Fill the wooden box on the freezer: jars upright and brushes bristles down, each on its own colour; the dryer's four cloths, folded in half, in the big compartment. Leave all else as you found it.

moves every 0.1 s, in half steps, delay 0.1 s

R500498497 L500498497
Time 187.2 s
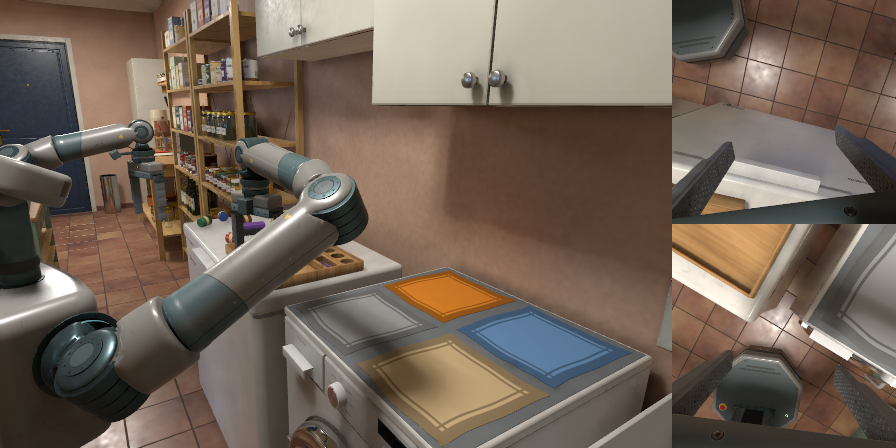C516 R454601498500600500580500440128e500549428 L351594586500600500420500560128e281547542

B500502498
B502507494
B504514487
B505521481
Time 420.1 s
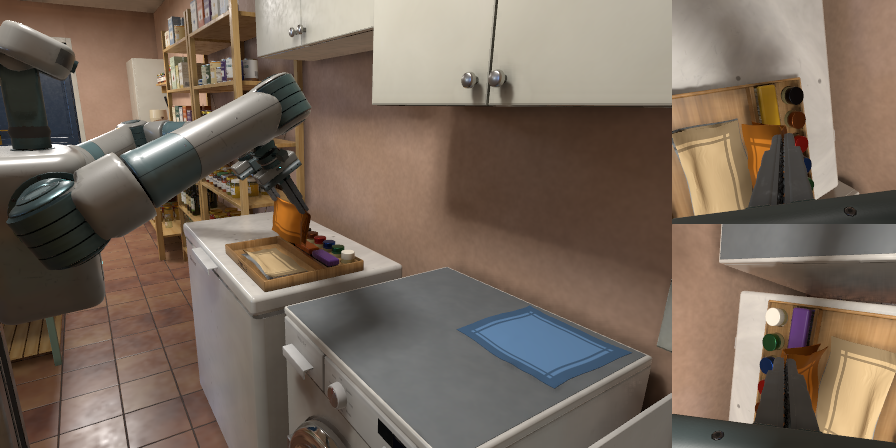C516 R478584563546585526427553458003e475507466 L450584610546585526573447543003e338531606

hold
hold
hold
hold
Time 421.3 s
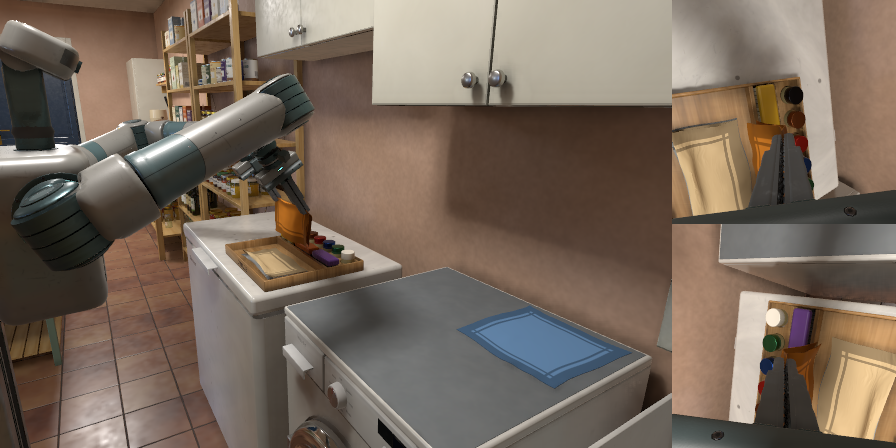C516 R479584563546585526427553458003e475506467 L451584609546585526573447543003e337531606

hold
hold
R500504497 L500504497
R501512498 L501512498
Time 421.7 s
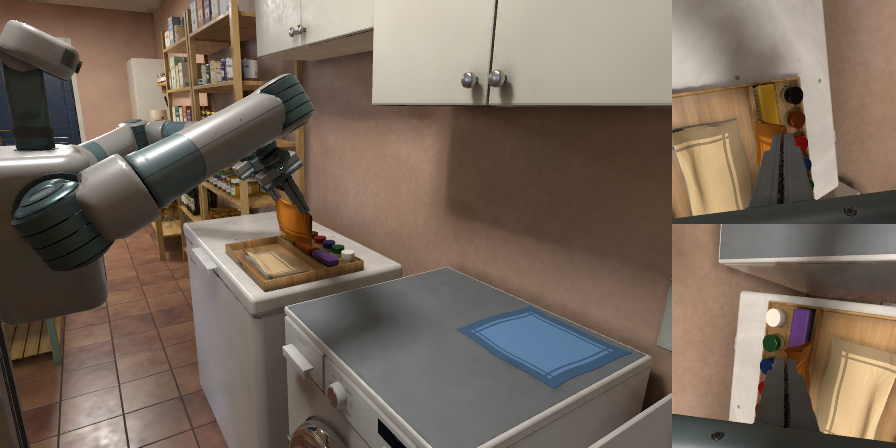C516 R479584563546585526426553458003e475506467 L452584609546585526573447543003e337531606

R503528500 L504528498
R506542499 L507542500
R507554500 L507552500
R507558500 L507556500
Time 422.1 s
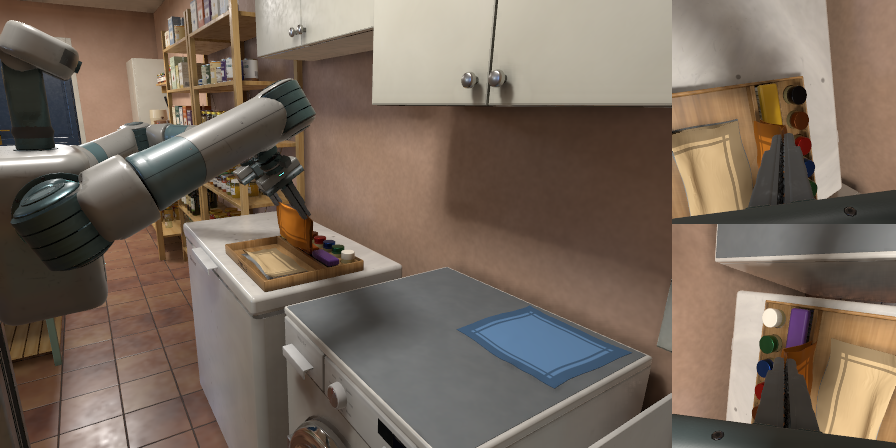C516 R479589563546585526426553458003e475509468 L452589610546585526573447543003e338533607

R503558500500498500500 L504554498
R498554496 L499552494
R488544489 L488542489501500498500
R479536485 L477534484e486514502
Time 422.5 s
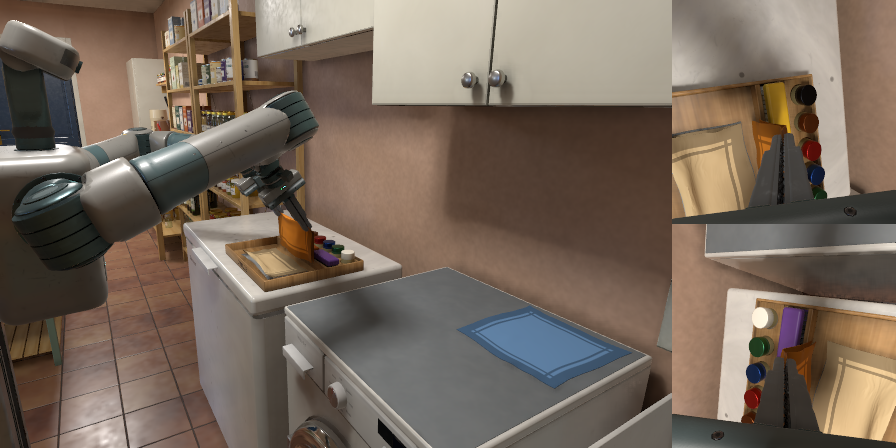C516 R480598564546585526427553457003e477514469 L453599610546585526573447543003e339537607

R470528481 L470528481
R466526478 L466526478
R466528478 L468528477
R466530478 L468528479
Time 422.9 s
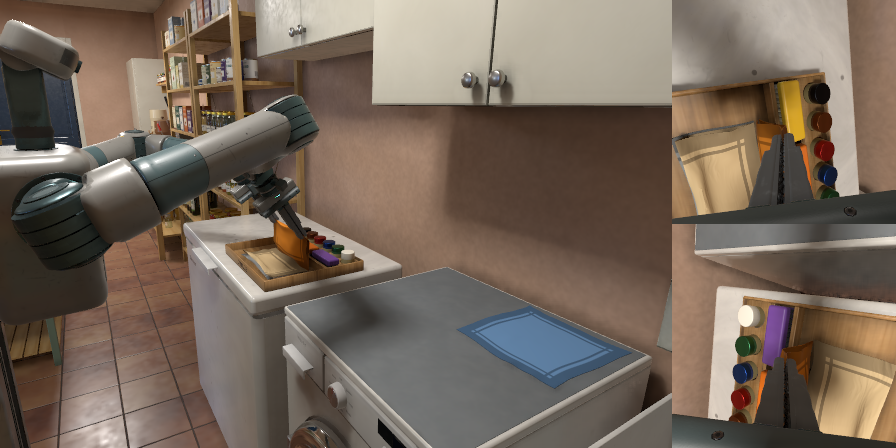C516 R476603561546585527427553457003e477516470 L448604607546585527573447543003e335539608

R466530478 L469528478
R466530478 L466528478
R466530478 L466530478
R468528479 L466530478
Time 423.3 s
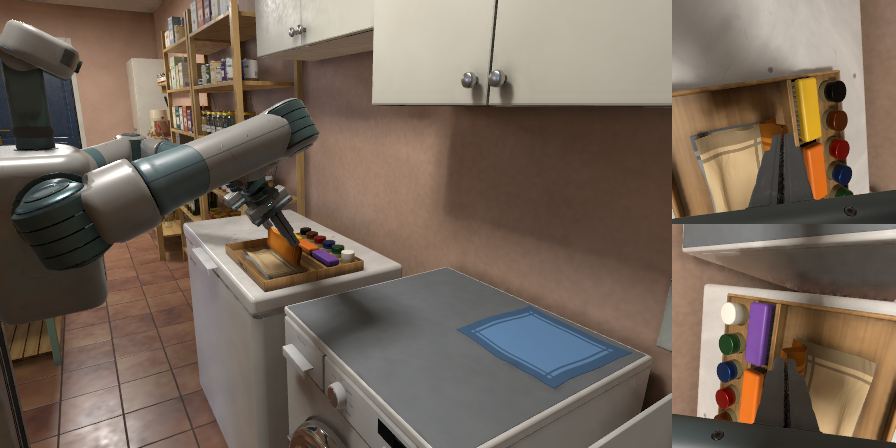C516 R470609558546585527427553457003e477518471 L443609604546585527573447543003e331542608

R468528479 L468530479
R469530478e495512511 L468530479
R469530478e493512513 L468530479
R468530479e492514514 L470528481
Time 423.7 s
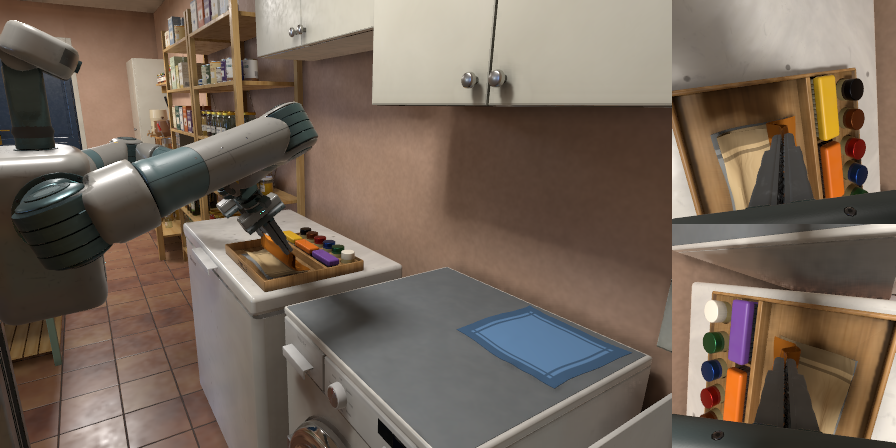C516 R465614555546585527427553457003e476519472 L438614601546585527573447543003e327545608

R468530479e492516514 L470528481
R470530481 L470530481e480510500
R470530481 L470530481
R470530481 L470528481
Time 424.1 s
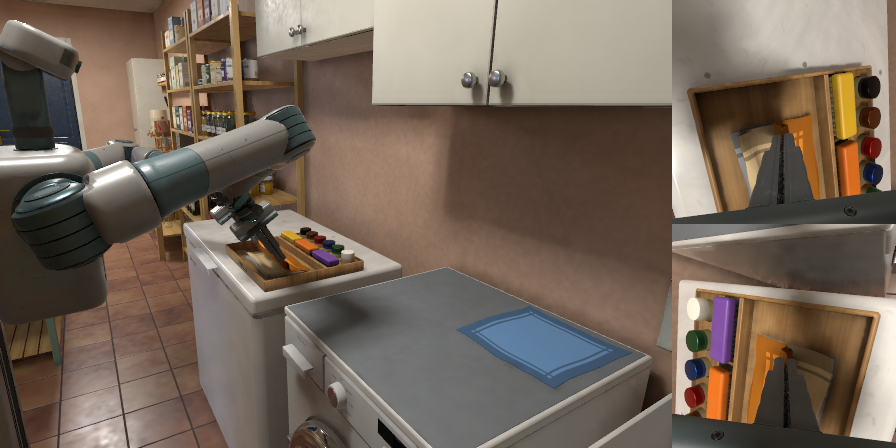C516 R460619552546585526427553457003e475521474 L434619599546585527573447543003e324547608

R470530481 L470530481
R470528481 L471528482
R476524485 L477522484
R482516487 L483516485
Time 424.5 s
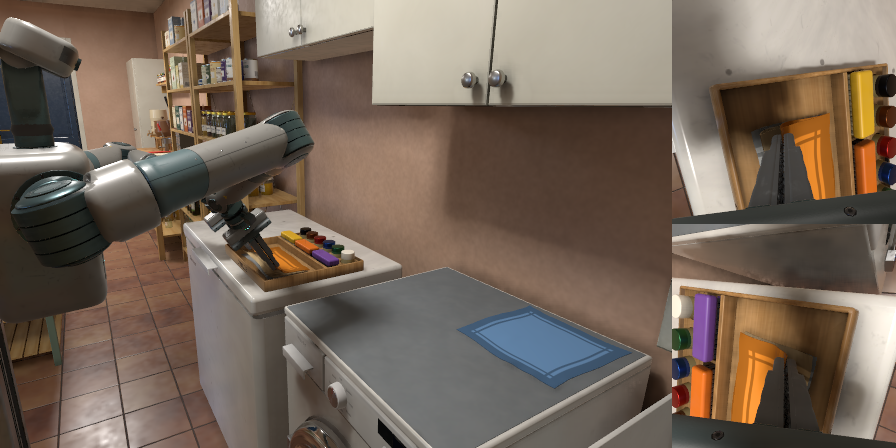C516 R456624550546585527427553457003e474523477 L429624596546585527573447543003e321549608

hold
hold
R498500496
hold
hold
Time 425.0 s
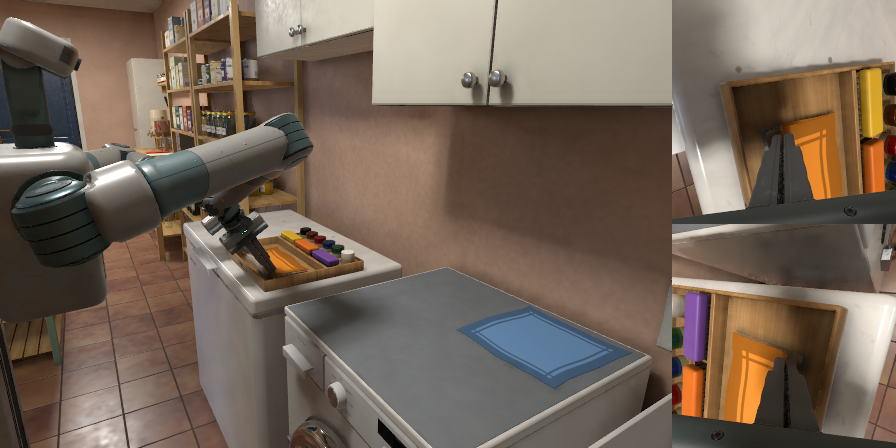C516 R454626549546585526427553457003e474525478 L427626595546585527573447543003e319550607

hold
R500498497500500500512 L498498499500500500512
hold
hold
L500498497
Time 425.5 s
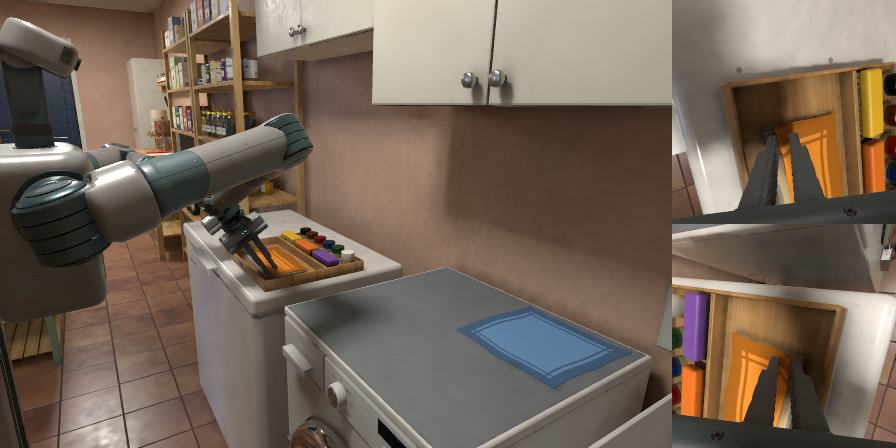C516 R454626549546585526427553457015e474525478 L427626595546585527573447543015e319550607

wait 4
L501498496
hold
hold
hold
R498494496 L498494496
R496490495 L495488494
R491480491 L490480493
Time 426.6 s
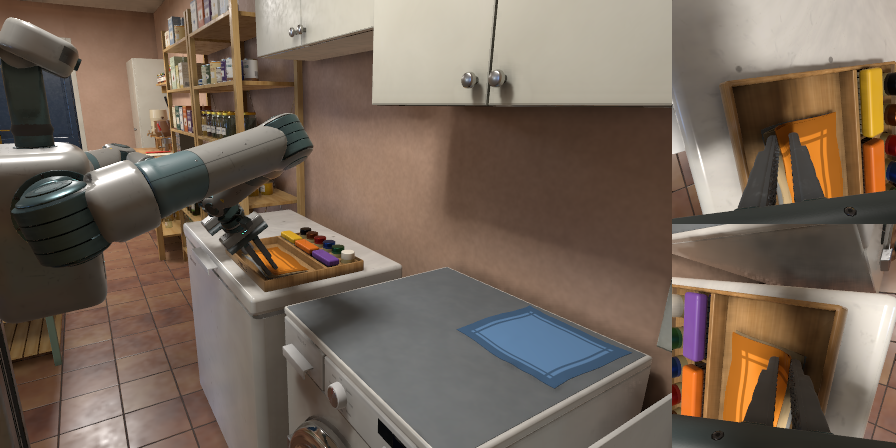C516 R454626549546585526427553457015e473525478 L427626595546585527573447543015e319551607

R485470489 L485472489
R482464487 L482464487
R479458488 L482458487
R482450487 L482450487
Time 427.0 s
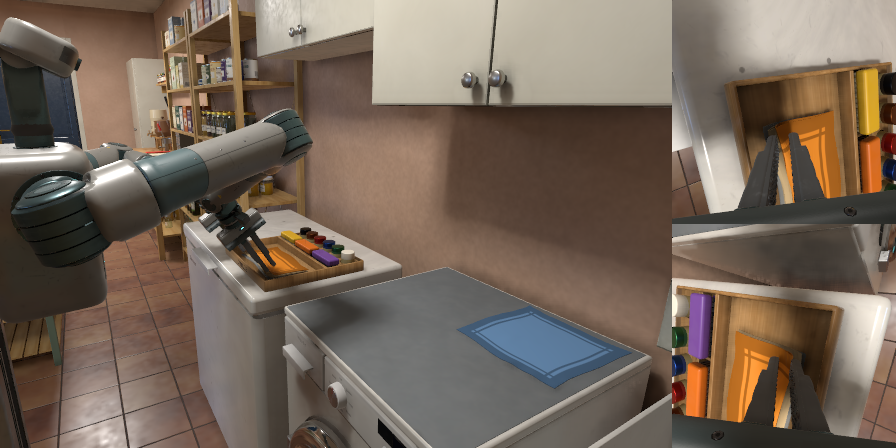C516 R452622548546585526427553457015e473522477 L426622594546585527573447543015e317549607

R487440488 L485442489
R488430489 L488434489
R495428489499500502504 L495428489499500502504e496468499
R522438486496500505500 L518436486498500506500e532466503
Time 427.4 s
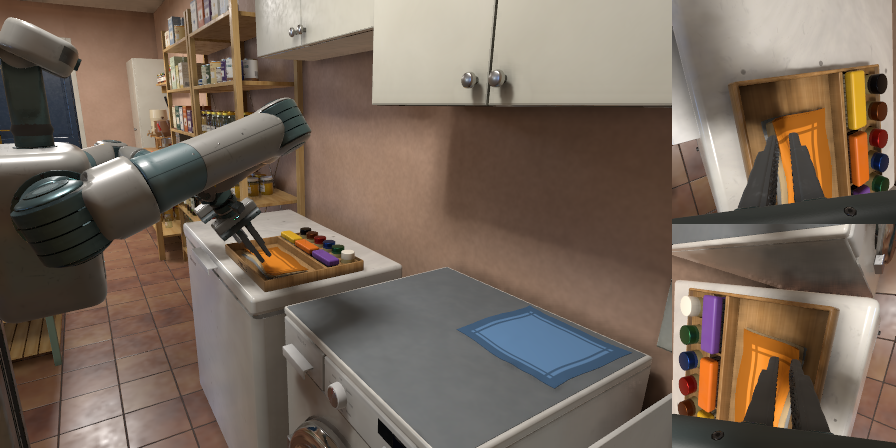C516 R450613546546585526427553457015e473517475 L423614592546585527573447543015e314547607

R553454484493498510506 L543448484496500509503e564462507
R582476483492498514500 L573472481492498514500e606470507
R597494482490498517504 L592490478490498517504e624474506
R604506479490498517500 L601502477489498519500e636480500
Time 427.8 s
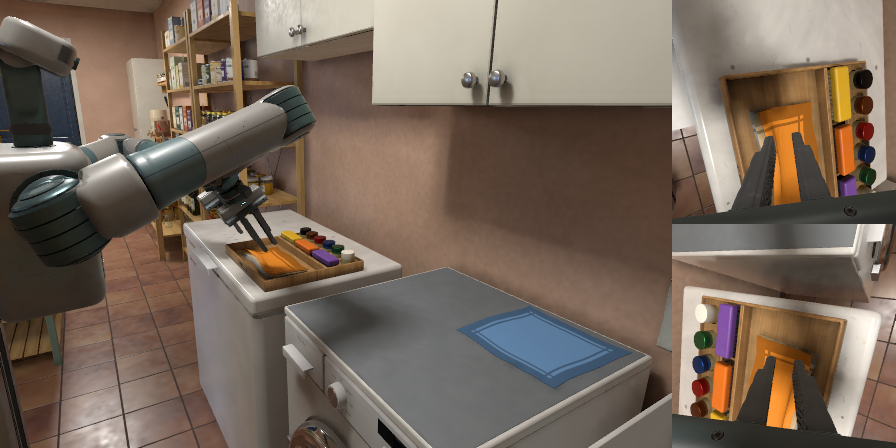C516 R456605544542587524425549455022e477512468 L428605590543587525575451544022e322541608

R606508480490498517503 L602506478489498519504e639482492
R607508479490498517500 L602506478490498517500e637486485
R606508480490498517504 L604508476488498516504e637490478
R608508480490498517500 L604508476488498516500
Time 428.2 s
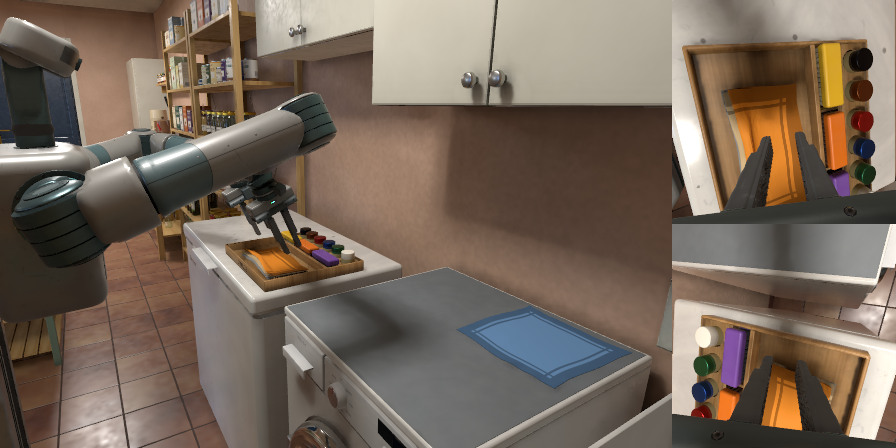C516 R473606542533593519421538452029e487515457 L444606587533593519579462548030e344538607

R608508480490498517504 L604508476490498517504
R608508480489498519500 L604508476490498517500
R607508479489498519504 L604508476490498517503
R607508479490498517500 L604508476490498517500
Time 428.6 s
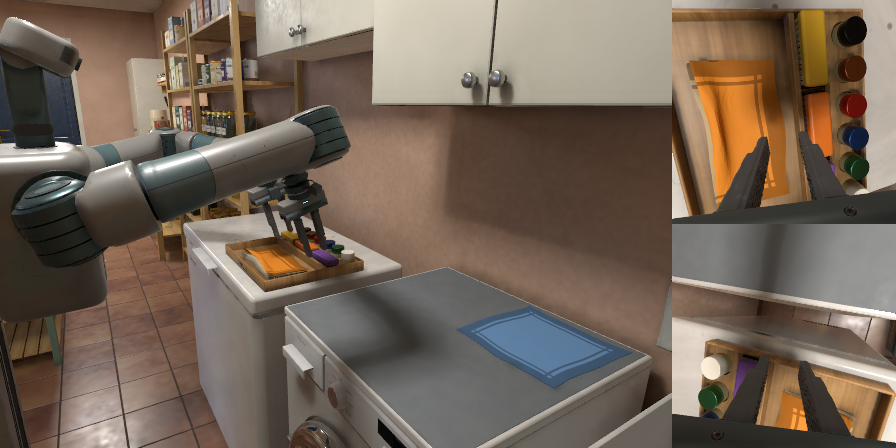C516 R490608539523596513418526449037e493521449 L461608584523596513582474551038e365537602

R606508480490496517503 L604506476490498517504
R606506480490496517500 L604506476490496517500
R607508479490498517504 L602506478490496517504
R606508480490498517500 L601508479490498517500
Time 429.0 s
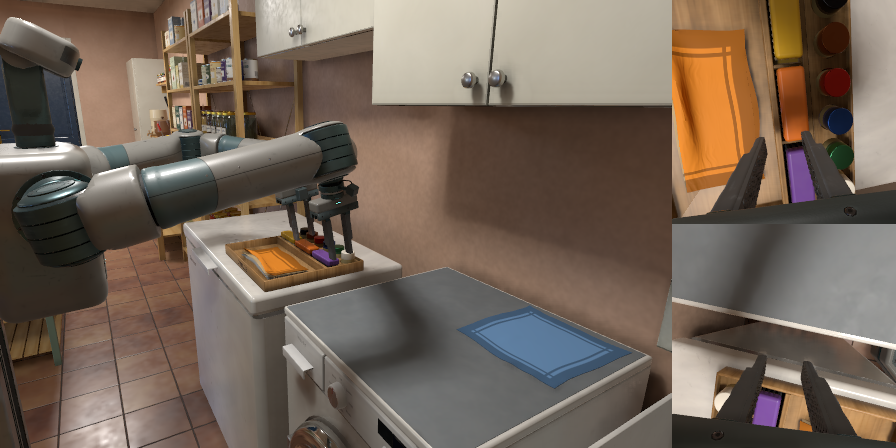C516 R507610536512599507417514446044e496528447 L478610581512599507583486554045e386538593

R602508482491498516500 L598506480490498517500
R582504485493498513500 L580506481492498514500
R559502486494498508500 L558502485496498509500
R533500489496498505500 L531500491
